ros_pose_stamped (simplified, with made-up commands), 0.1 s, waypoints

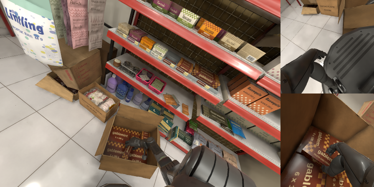R 284 -410 131, -3 7 -100, 90 43 1, 38, tips 15 22 124, 24 76 125, 6 74 124, -9 40 58, -21 40 53. L 170 131 304, -35 -13 -93, -91 28 31, 96, tips 15 12 123, 21 -106 124, 4 -106 125, -13 -107 122, -28 -104 102. Base. Head -48 29. Camera 287 -69 1048, 30 -65 -70, -66 -67 34
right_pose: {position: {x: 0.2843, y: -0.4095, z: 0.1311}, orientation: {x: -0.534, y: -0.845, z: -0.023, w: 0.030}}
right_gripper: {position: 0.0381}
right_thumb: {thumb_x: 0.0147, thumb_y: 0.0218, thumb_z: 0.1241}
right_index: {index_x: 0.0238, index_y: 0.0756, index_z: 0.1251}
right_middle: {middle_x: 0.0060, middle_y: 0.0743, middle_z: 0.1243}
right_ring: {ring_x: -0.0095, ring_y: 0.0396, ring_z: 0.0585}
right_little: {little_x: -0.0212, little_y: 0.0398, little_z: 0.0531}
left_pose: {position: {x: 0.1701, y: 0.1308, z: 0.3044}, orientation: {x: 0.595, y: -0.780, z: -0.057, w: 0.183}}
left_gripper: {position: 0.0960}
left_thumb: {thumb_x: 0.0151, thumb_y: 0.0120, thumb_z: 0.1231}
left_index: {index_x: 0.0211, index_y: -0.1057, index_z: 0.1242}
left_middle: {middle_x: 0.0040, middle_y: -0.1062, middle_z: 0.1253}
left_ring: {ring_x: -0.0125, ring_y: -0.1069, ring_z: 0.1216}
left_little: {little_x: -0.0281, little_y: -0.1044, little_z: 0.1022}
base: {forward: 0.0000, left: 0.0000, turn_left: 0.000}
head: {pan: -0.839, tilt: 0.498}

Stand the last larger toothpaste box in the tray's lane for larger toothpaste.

right_pose: {position: {x: 0.2831, y: -0.4094, z: 0.1364}, orientation: {x: -0.533, y: -0.845, z: -0.017, w: 0.032}}
right_gripper: {position: 0.0231}
right_thumb: {thumb_x: 0.0198, thumb_y: 0.0619, thumb_z: 0.1071}
right_index: {index_x: 0.0215, index_y: 0.0510, index_z: 0.1182}
right_middle: {middle_x: 0.0054, middle_y: 0.0537, middle_z: 0.1172}
right_ring: {ring_x: -0.0095, ring_y: 0.0405, ring_z: 0.0569}
right_little: {little_x: -0.0214, little_y: 0.0415, little_z: 0.0510}
left_pose: {position: {x: 0.1702, y: 0.1309, z: 0.3044}, orientation: {x: 0.595, y: -0.780, z: -0.057, w: 0.183}}
base: {forward: 0.0001, left: 0.0001, turn_left: 0.000}
head: {pan: -0.834, tilt: 0.501}
